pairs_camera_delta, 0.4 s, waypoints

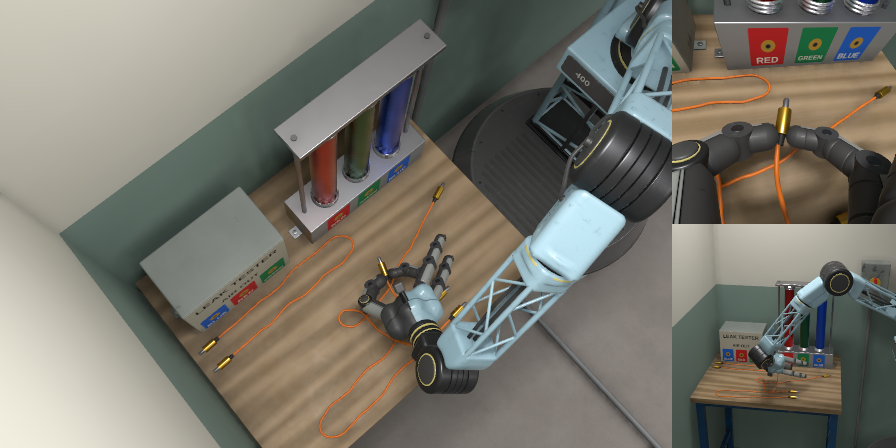R 103 102 1397, -31 -53 79, 89 -45 5, 7, tips 0 -18 158, 30 125 156, 0 12 161, -30 127 155. Base. Camera 1448, 0 -29 -96

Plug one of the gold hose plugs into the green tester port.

position x=-106 y=+40 z=+1 rotation rx=-3.5 ry=-3.8 rz=-9.4 grip=-7 thumb thumb_x=+0 thumb_y=+23 thumb_z=-16 index index_x=+0 index_y=+1 index_z=-1 middle middle_x=+0 middle_y=-35 middle_z=-29 ring ring_x=+0 ring_y=+0 ring_z=+0 | base forward=+0 left=+0 turn_left=+0.0
